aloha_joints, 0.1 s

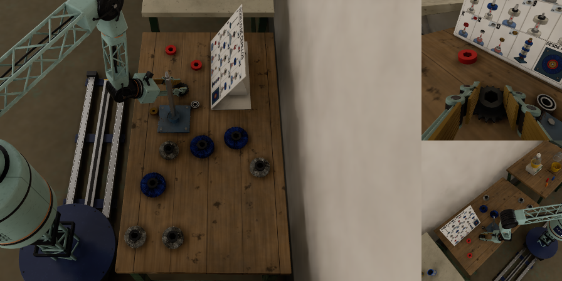R joints 35 84 108 20 -67 5, 672 -578 38, 45 -70 -56, -84 -54 0, 47. Torso joints 341. Base. Camera -522 -760 1712, 47 1 -88, 1 -100 -1
[0.610, 1.460, 1.889, 0.348, -1.172, 0.085, 0.27, 0.341, 0.000, 0.000, 0.000]

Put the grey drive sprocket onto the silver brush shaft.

[0.610, 1.454, 1.895, 0.349, -1.171, 0.084, 0.21, 0.341, 0.000, 0.000, 0.000]
